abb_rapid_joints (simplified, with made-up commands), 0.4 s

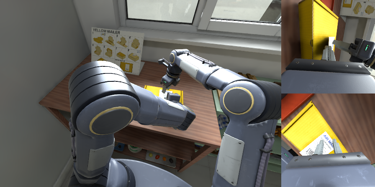R joints -30 49 -3 64 -12 70 -32, 551 38 100, 6 13 -99, 90 -43 0, 30. L joints -67 37 -23 114 104 -51 24, 467 22 109, 77 30 -57, 58 6 81, 0. Torso joints 386. Base. Head 18 48. Camera 47 25 598, 63 21 -74, 32 -95 0
T_ROB_R: MoveAbsJ [-30.2,48.9,-2.7,63.8,-11.6,70.5,-32.3], v10, fine, tool0;
T_ROB_R: g_MoveTo 30.4;
T_ROB_L: MoveAbsJ [-66.8,37.2,-23.0,114.2,103.7,-51.5,23.9], v10, fine, tool0;
T_ROB_L: g_MoveTo 0.1;
Set_torso [386.2];
Set_base [0.0,0.0,0.0];
Set_head [18.5,47.9];

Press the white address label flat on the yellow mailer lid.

T_ROB_R: MoveAbsJ [-29.8,49.5,-2.7,65.5,-11.7,68.1,-32.3], v40, fine, tool0;
T_ROB_L: MoveAbsJ [-66.6,37.4,-22.9,114.0,103.9,-51.4,23.5], v10, fine, tool0;
T_ROB_L: g_MoveTo 0.0;
Set_head [18.3,47.9];
